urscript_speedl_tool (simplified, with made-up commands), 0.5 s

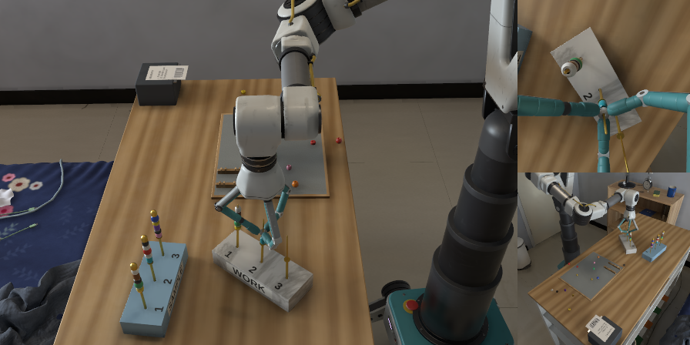R -20 828 734, 1 100 0, 99 -1 -17, 10, tips 0 -12 167, 10 6 167, -9 5 167. Base. Camera 1729, -2 66 75, 100 4 0

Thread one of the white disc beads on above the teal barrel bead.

speedl(in_tool([-0.001, 0.000, 0.010, 0.00, 0.00, 0.00]), a=5)
rq_move(255)
set_thumb([0.000, 0.000, 0.000])
set_index([0.000, 0.000, 0.000])
set_middle([0.000, 0.000, 0.000])
set_base([0.000, 0.000, 0.000])
